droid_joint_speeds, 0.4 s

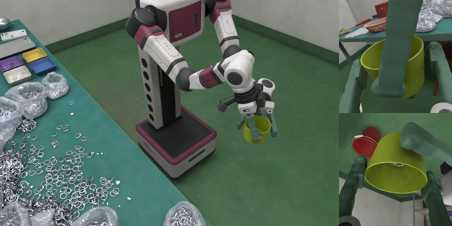R joints 59 7 76 21 -107 -9, 626 -144 101, 36 22 -91, -52 86 0, 84. L joints 50 -12 32 -81 38 -106, 623 -142 87, 51 -86 -3, -86 -51 0, 96. Torso joints 595. Camera 917 -704 708, -59 43 -68, 62 78 -5

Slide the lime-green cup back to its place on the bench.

[0.00, 0.00, 0.00, 0.00, 0.00, 0.00, 0.21, -0.18, 0.05, 0.32, -0.25, 0.08, 0.27, 0.00, 0.000]
